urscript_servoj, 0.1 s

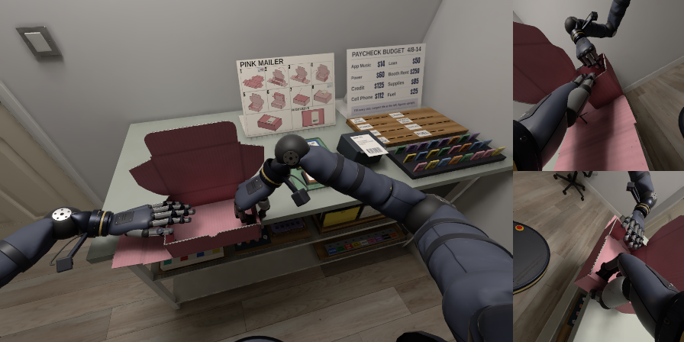R joints 53 37 -56 111 82 -80 -30, 432 -72 845, 0 -8 -100, -4 100 -8, 4, tips 16 32 124, 22 52 121, 6 51 120, -11 47 66, -21 40 54. L joints 43 60 -62 96 135 -54 -82, 450 168 801, -4 -49 -87, -10 87 -48, 28, tips 49 -106 75, 27 -143 97, 5 -154 102, -18 -145 97, -40 -121 88. Torso joints 615. Base. Head -12 45. Camera 128 -17 1330, 70 -14 -70, -20 -98 0
servoj([0.9247, 0.6492, -0.9783, 1.9446, 1.4274, -1.3977, -0.5186]) # right
rq_move(244) # right
set_thumb([0.016, 0.032, 0.124]) # right
set_index([0.022, 0.052, 0.121]) # right
set_middle([0.006, 0.051, 0.120]) # right
set_ring([-0.011, 0.047, 0.066]) # right
set_little([-0.021, 0.040, 0.054]) # right
servoj([0.7430, 1.0478, -1.0774, 1.6740, 2.3618, -0.9437, -1.4306]) # left
rq_move(182) # left
set_thumb([0.049, -0.106, 0.075]) # left
set_index([0.027, -0.143, 0.097]) # left
set_middle([0.005, -0.154, 0.102]) # left
set_ring([-0.018, -0.145, 0.097]) # left
set_little([-0.040, -0.121, 0.088]) # left
set_torso([0.615])
set_base([0.000, 0.000, 0.0000])
set_head([-0.2012, 0.7786])

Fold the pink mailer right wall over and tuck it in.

servoj([0.9197, 0.6530, -0.9713, 1.9432, 1.4261, -1.3851, -0.5120]) # right
rq_move(255) # right
set_thumb([0.020, 0.066, 0.109]) # right
set_index([0.021, 0.047, 0.120]) # right
set_middle([0.005, 0.047, 0.118]) # right
set_ring([-0.011, 0.044, 0.062]) # right
set_little([-0.021, 0.040, 0.052]) # right
servoj([0.7372, 1.0407, -1.0877, 1.6656, 2.3442, -0.9355, -1.4346]) # left
rq_move(172) # left
set_thumb([0.051, -0.102, 0.081]) # left
set_middle([0.004, -0.153, 0.102]) # left
set_little([-0.040, -0.122, 0.087]) # left
set_base([0.000, 0.000, 0.0004])
